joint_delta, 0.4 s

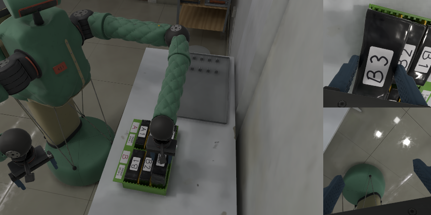R joints 107 92 -90 132 101 -103 60, 485 -499 234, 0 0 -100, -32 -95 0, 110. L joints 99 9 -97 82 99 -85 1, 801 -178 152, 0 0 -100, -95 -32 0, 57. Torso joints 525. Camera 1077 -667 1104, -33 58 -75, 86 50 1

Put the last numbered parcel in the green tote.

L477500484503479528508490
